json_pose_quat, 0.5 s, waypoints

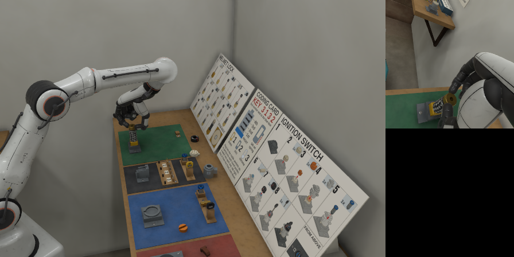R 611 14 88, -2 3 -100, -30 95 4, 11, tips 24 43 154, 25 88 156, 9 62 103, -14 57 91, -30 55 83. Base. Camera -207 -997 800, 66 57 -49, 64 -76 -1
{"arm": {"position": [0.611, 0.014, 0.088], "rotation": [0.007, 0.150, -0.989, -0.018], "gripper": 0.011, "thumb": [0.024, 0.043, 0.154], "index": [0.025, 0.088, 0.156], "middle": [0.009, 0.062, 0.103], "ring": [-0.014, 0.057, 0.091], "little": [-0.030, 0.055, 0.083]}, "base": [0.000, 0.000, 0.000]}

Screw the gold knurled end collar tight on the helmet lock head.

{"arm": {"position": [0.613, 0.013, 0.089], "rotation": [-0.003, -0.187, -0.982, -0.018], "gripper": 0.000, "thumb": [0.025, 0.051, 0.152], "index": [0.026, 0.081, 0.154], "middle": [0.009, 0.062, 0.094], "ring": [-0.014, 0.058, 0.083], "little": [-0.030, 0.057, 0.076]}}
